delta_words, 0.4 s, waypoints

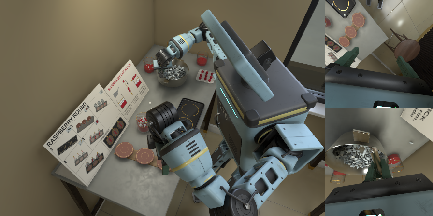R 6 985 1241, -5 86 51, -99 1 -12, 15. L 5 722 440, 0 100 0, 21 0 -98, 110. Base. Camera 1970, 1 74 68, 100 -1 0

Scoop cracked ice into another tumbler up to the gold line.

R left 50 tipnear 7 tipright 1 close 15 L down 1 tipleft 1 B499500500
